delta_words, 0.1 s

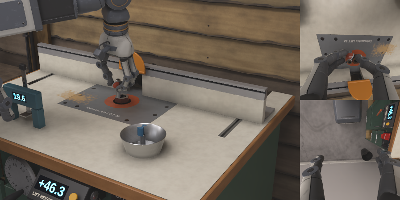R -244 246 481, 0 100 0, 54 0 84, 126, tips 0 -75 146, 12 74 147, -12 74 147. L -91 415 1065, -4 98 20, -83 -14 54, 21, tips 0 21 145, 12 -14 146, -12 -20 147. Camera 504, -1 40 92, 100 1 0

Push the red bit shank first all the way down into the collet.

R right 0 L right 5 down 1 away 44 tipaway 6 tipleft 1 close 14t500488496i500506498m500510497
